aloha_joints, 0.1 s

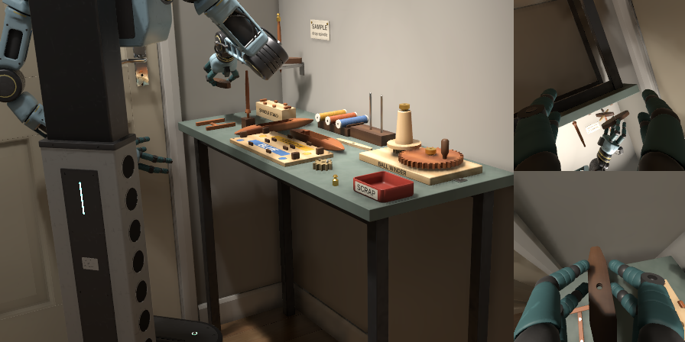R joints 24 33 -43 103 -149 46 -80, 565 -75 944, 65 45 -62, 58 -81 2, 25, tips 19 -21 131, 19 20 131, -19 22 131, -19 -22 131. L joints -15 24 -56 75 52 42 -148, 316 52 744, 87 -44 -21, 49 79 36, 112, tips 19 66 131, 19 -66 131, -19 -66 131, -19 66 131. Torso joints 783. Base. Camera -1563 -985 1307, 90 34 -29, 34 -94 -5
[-0.266, 0.413, -0.976, 1.315, 0.906, 0.727, -2.585, 1.00, 0.019, 0.066, 0.131, 0.019, -0.066, 0.131, -0.019, -0.066, 0.131, -0.019, 0.066, 0.131, 0.424, 0.580, -0.751, 1.802, -2.598, 0.810, -1.392, 0.22, 0.019, -0.021, 0.131, 0.019, 0.020, 0.131, -0.019, 0.022, 0.131, -0.019, -0.022, 0.131, 0.783, 0.000, 0.000, 0.000]

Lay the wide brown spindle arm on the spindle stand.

[-0.267, 0.414, -0.975, 1.317, 0.906, 0.725, -2.587, 1.00, 0.019, 0.066, 0.131, 0.019, -0.066, 0.131, -0.019, -0.066, 0.131, -0.019, 0.066, 0.131, 0.479, 0.682, -0.766, 1.670, -2.297, 0.677, -1.670, 0.22, 0.019, -0.021, 0.131, 0.019, 0.020, 0.131, -0.019, 0.019, 0.130, -0.019, -0.019, 0.131, 0.782, 0.000, 0.000, 0.000]
